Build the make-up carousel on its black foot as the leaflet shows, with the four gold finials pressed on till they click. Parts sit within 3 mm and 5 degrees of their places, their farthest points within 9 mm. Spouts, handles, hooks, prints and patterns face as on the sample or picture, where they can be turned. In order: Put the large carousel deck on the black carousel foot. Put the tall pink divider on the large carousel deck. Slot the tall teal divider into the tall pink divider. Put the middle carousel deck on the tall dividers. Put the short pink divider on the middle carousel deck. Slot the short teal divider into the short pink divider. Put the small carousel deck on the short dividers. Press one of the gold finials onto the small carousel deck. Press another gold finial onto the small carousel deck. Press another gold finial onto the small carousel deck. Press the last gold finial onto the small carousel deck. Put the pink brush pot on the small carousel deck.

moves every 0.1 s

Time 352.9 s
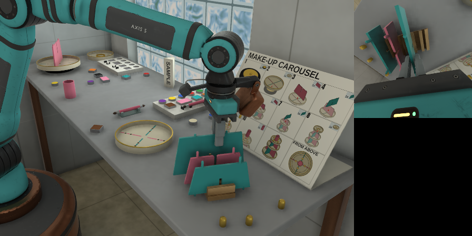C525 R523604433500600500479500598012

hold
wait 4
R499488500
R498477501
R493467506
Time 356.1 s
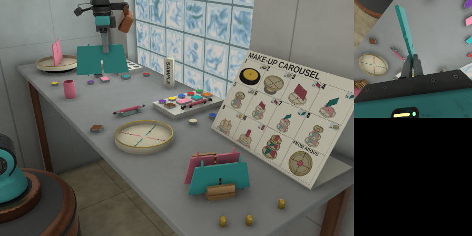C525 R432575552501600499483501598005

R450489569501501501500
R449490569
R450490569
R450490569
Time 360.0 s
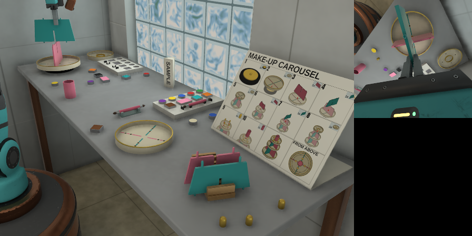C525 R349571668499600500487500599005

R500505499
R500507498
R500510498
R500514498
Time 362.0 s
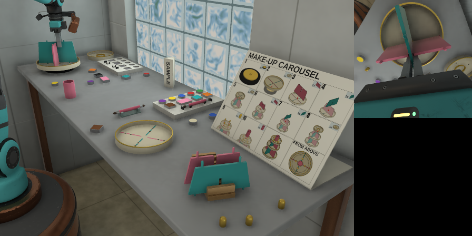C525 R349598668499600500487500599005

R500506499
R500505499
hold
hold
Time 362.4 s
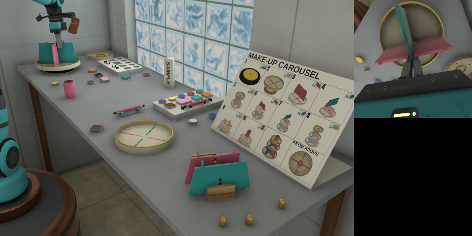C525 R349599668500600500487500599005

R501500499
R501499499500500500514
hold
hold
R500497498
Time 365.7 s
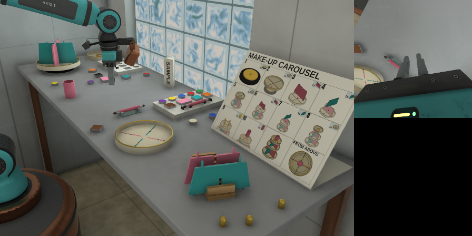C525 R438605545499600501489499599019

R551511429
R550510429
R550509430499501499500
R548509432
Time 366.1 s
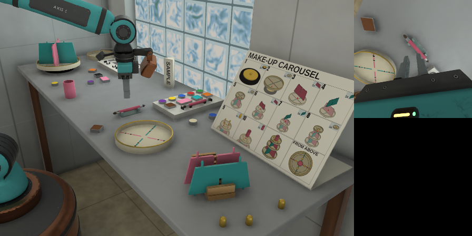C525 R455609522499600501489499599019

R545510437
R535513450
R524515466
R512512482
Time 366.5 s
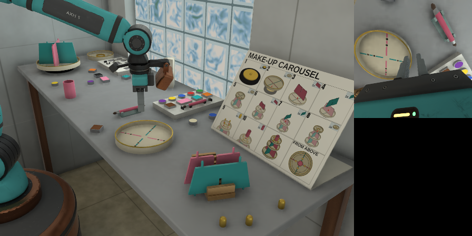C525 R467612505499600501490499599019

hold
hold
hold
hold
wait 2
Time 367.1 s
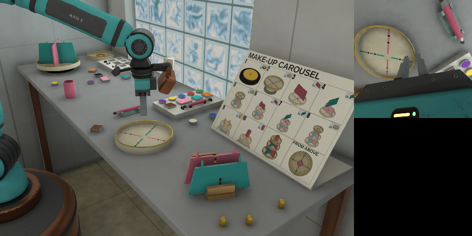C525 R470615503500600500490500599019

R498498501
hold
hold
hold
R499499500
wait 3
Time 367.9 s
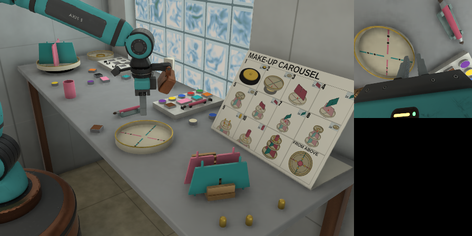C525 R470615503500600500490500599019

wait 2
R499505500
R499512501500501500500
R499519501
R499521500
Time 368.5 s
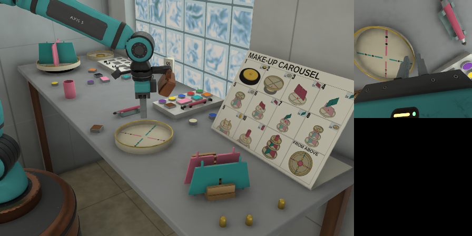C525 R470617503500600500490500600019

R499520500
R499517500
R498511500
hold
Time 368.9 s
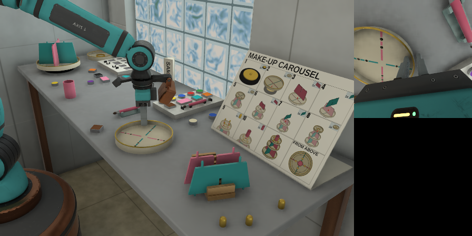C525 R470624503500600500490500600019

hold
hold
R499498500500500500481
hold
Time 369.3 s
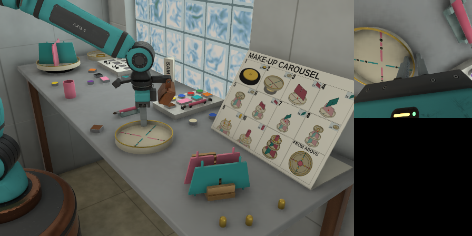C525 R469625503500600500490500600009

hold
hold
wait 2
R499488500
R498476501
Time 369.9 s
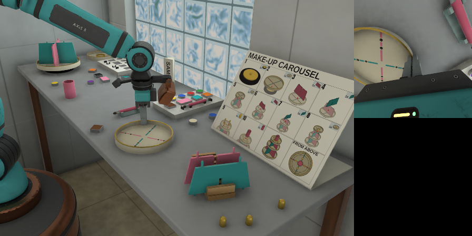C525 R469625503500600500490500600001

R495465507500501500500
R489461516499502500500
R478464534499505500500
R467468551499507500500
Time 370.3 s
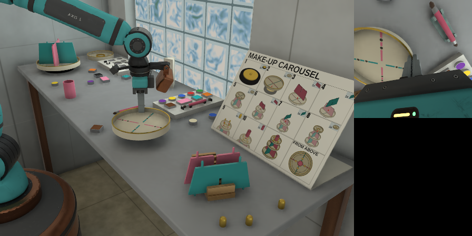C525 R468615506499600500492500600001

R459474564499509500500
R457478570500510500500
R456480572500511500500
R456482573500511500500
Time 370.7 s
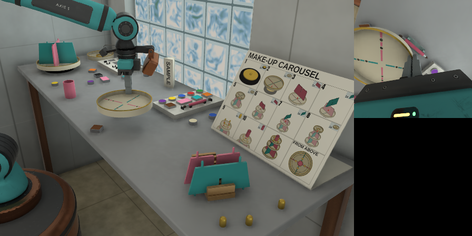C525 R453605530500600500504500600001

R455482573500512500500
R455483573500512500500
R456483573500512500500
R456484574500512500500
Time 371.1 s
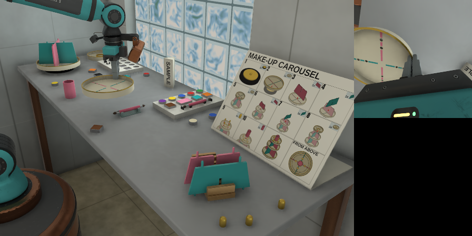C525 R438600555500600500519500598001

R456484574500512500500
R456485574500513500500
R456484574500513501500
R456484574501513501500
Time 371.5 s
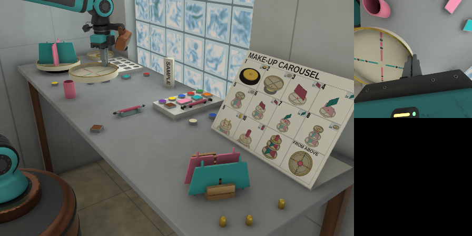C525 R423595579500600499533500594001

R456485574501512501500
R456485574501512500500
R456486575500513501500
R457486575500513501500
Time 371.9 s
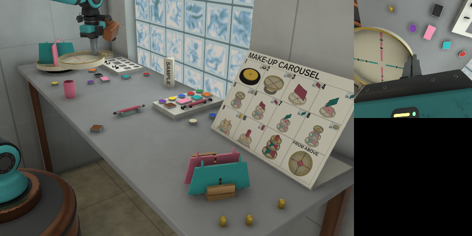C525 R408590604500600500547500588001

R457486575500513501500
R457486574500513501500
R456486574500513501500
R456486574500513501500
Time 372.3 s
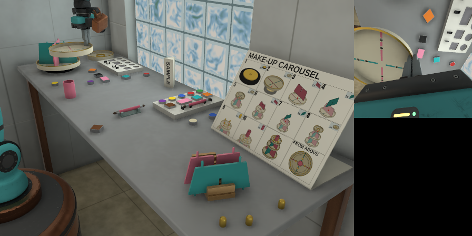C525 R393586629500600500560500580001

R456487575500513501500
R456488575500513501500
R456489575500513501500
R456490574500513501500
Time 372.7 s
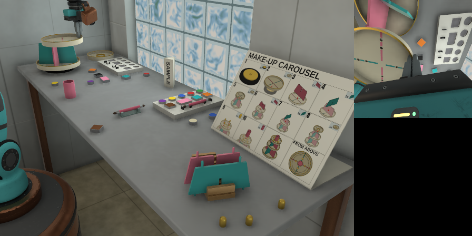C525 R378582654500600500572500569001

R457492571500512501500
R460496565500511501500
R470504550500509501500
R480511533501506501500
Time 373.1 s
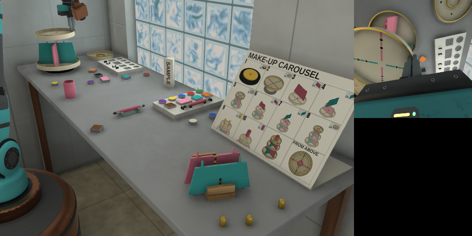C525 R365581676500600500581500559001

R491510516
hold
hold
R500499499
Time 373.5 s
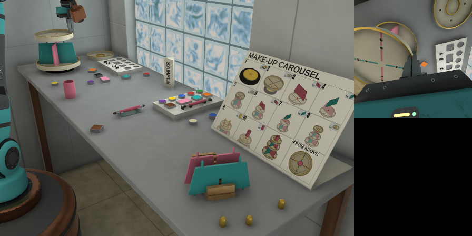C525 R362584680500600501582499557001

R500499499499500501500
hold
hold
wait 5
R500497497
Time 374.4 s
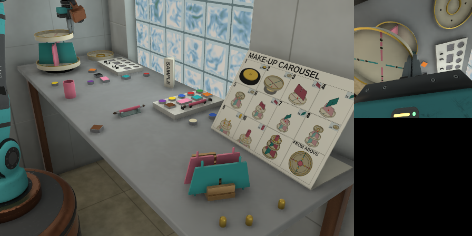C525 R362584680500600500582500557001

hold
hold
R501498498
hold
hold
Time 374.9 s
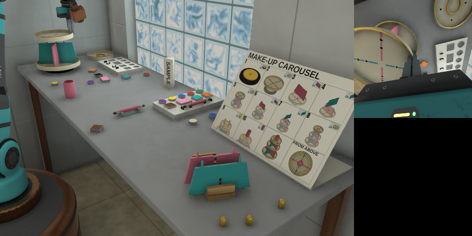C525 R362584680500600500582500557001

R500503499
R500508500
R500510500
R501508500
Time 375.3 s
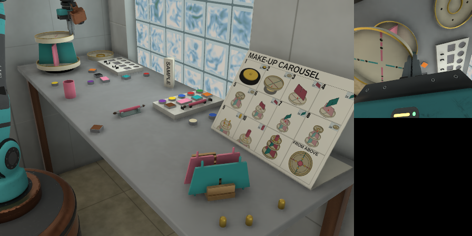C525 R362587680500600500582500557001

R500504499
R500502498
R500502498
R500501498
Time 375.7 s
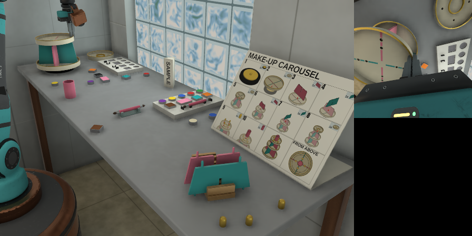C525 R362588680500600500582500557001

R500502499
R500502499
R500502499
R500502498
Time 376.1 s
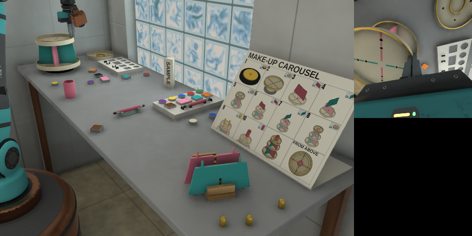C525 R362589680500600500582500557001

R500502498
hold
R500501499
hold
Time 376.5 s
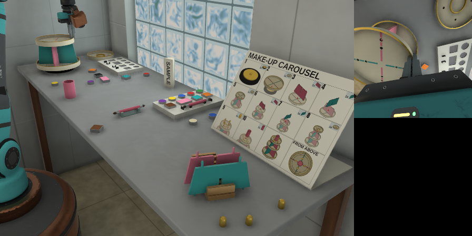C525 R362590680499600500582501557001

hold
R500499499501500500515
R500498499
hold
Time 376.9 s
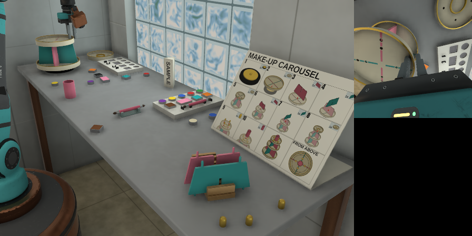C525 R362590680500600500582500557016

R500496499
R500488499500500500500
R501480497
R506476489500499500500
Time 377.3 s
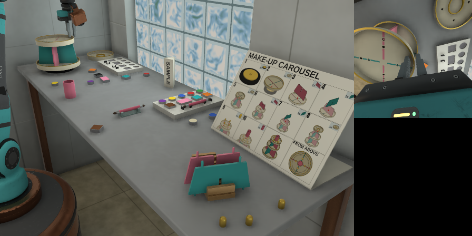C525 R362588680500600500582500557016

R513478477500497500500
R524485460500495500500
R533492444500493500509
R539497433500492500500
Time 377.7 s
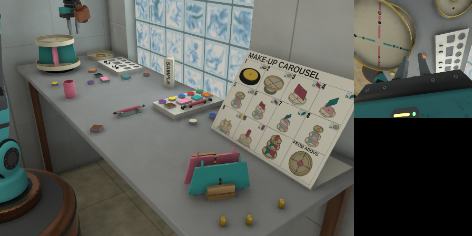C525 R371582667499600500579500562025

R542500428500491500500
R542502428500491500500
R543502427500491499500
R543502427500491499500
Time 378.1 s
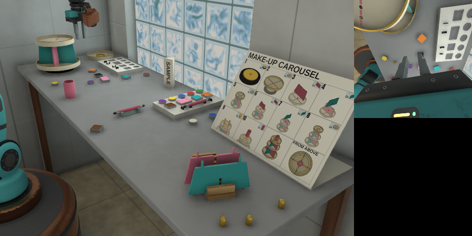C525 R385583643499600501572500570025

R543502427499490499500
R543502427499490499500
R543503427499490499500
R543502427500491499500
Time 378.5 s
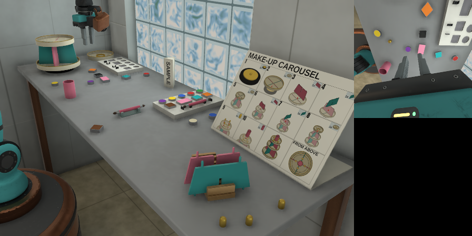C525 R398584622499600501564500577025

R543502427500491499500
R543502428500491499500
R543503427499491499500
R543503427499491499500
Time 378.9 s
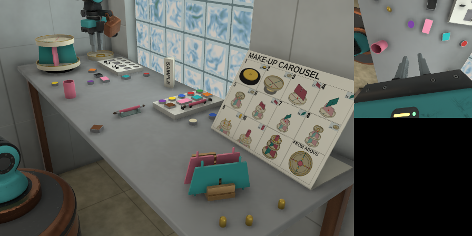C525 R415585595499600501555500584025

R543502427499491499500
R543502427499491499500
R543502428499490499500
R543502427499490499500
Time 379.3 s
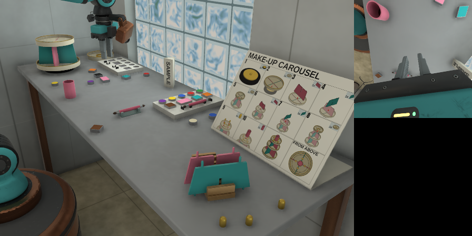C525 R428586574499600501547500588025

R543503427499490499500
R543503427499491499500
R543503427499491499500
R543502427499491499500
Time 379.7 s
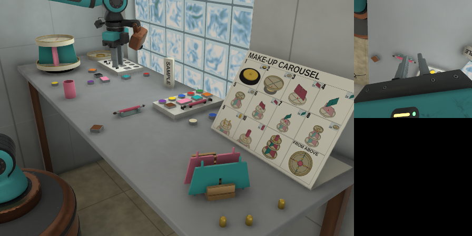C525 R442588550499600501537499593025

R543502427499491499500
R543502427499491499500
R543502427499491500500
R544502427499490500500
